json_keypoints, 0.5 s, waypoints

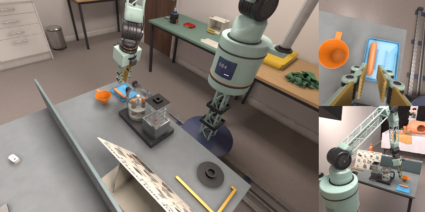R 660 -350 151, 1 -30 -95, -100 -7 2, 25. Camera 1118 428 767, -53 -52 -68, -75 66 7
{"arm": {"points": [658.7, -313.5, 265.5, 682.2, -347.9, 150.7, 636.9, -351.3, 151.5]}}

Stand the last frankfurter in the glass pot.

{"arm": {"points": [659.5, -333.1, 156.0, 683.7, -365.1, 40.6, 637.7, -367.1, 40.7]}}
